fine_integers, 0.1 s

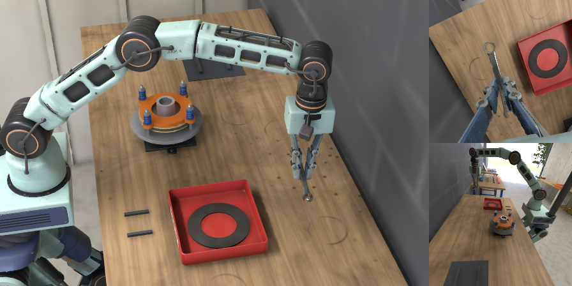R 619 -199 187, -2 0 -100, -99 12 2, 12. Base. Camera 210 -1338 1231, 14 76 -63, 98 -19 -1
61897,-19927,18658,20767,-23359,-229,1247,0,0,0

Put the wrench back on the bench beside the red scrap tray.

65597,-21096,17264,21587,-22748,-65,0,-19,14,0
